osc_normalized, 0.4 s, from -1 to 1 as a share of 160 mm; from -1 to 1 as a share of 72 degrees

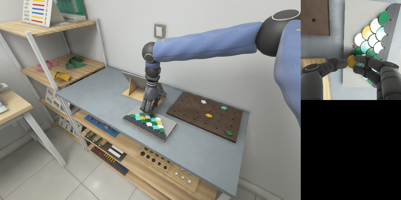R 769 87 46, -4 3 -100, -90 44 5, 14, tips 0 -20 159, 15 17 161, -15 17 160. Camera 143 9 630, 78 10 -62, 13 -99 0

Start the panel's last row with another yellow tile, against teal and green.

[0.007, -0.009, -0.029, -0.013, -0.010, 0.003, 1.00, 0.000, 0.000, 0.000, 0.000, 0.000, 0.000, 0.000, 0.000, 0.000]
